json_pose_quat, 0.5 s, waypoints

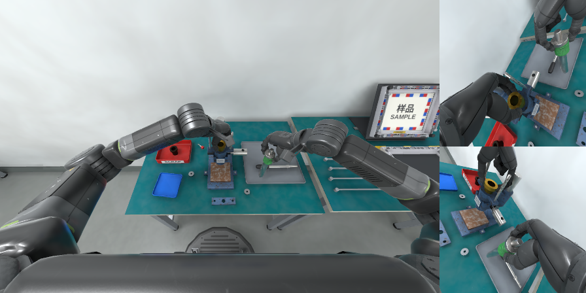R 386 -196 977, 0 0 -100, 86 51 0, 29, tips 17 24 124, 24 68 126, 7 67 125, -10 43 56, -22 42 50. L 430 -5 991, 2 2 -100, -81 58 0, 33, tips 16 -22 124, 25 -70 125, 7 -70 125, -10 -43 56, -22 -42 51. Base. Head 0 52. Camera 70 -2 1444, 61 0 -79, 0 -100 0
{"right": {"position": [0.386, -0.196, 0.977], "rotation": [0.000, -0.497, -0.868, 0.001], "gripper": 0.029, "thumb": [0.017, 0.024, 0.124], "index": [0.024, 0.068, 0.126], "middle": [0.007, 0.067, 0.125], "ring": [-0.010, 0.043, 0.056], "little": [-0.022, 0.042, 0.050]}, "left": {"position": [0.430, -0.005, 0.991], "rotation": [0.011, -0.456, 0.890, 0.003], "gripper": 0.033, "thumb": [0.016, -0.022, 0.124], "index": [0.025, -0.070, 0.125], "middle": [0.007, -0.070, 0.125], "ring": [-0.010, -0.043, 0.056], "little": [-0.022, -0.042, 0.051]}, "base": [0.000, 0.000, 0.000], "head": [-0.001, 0.908]}

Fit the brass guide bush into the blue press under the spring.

{"right": {"position": [0.386, -0.196, 0.980], "gripper": 0.014, "thumb": [0.018, 0.054, 0.114], "index": [0.021, 0.051, 0.120], "middle": [0.006, 0.053, 0.119], "ring": [-0.010, 0.044, 0.055], "little": [-0.021, 0.042, 0.050]}, "left": {"position": [0.430, -0.004, 0.975], "rotation": [0.016, -0.456, 0.890, -0.002], "gripper": 0.019, "thumb": [0.018, -0.050, 0.115], "index": [0.022, -0.056, 0.121], "middle": [0.006, -0.056, 0.120], "ring": [-0.010, -0.044, 0.055], "little": [-0.021, -0.042, 0.051]}}
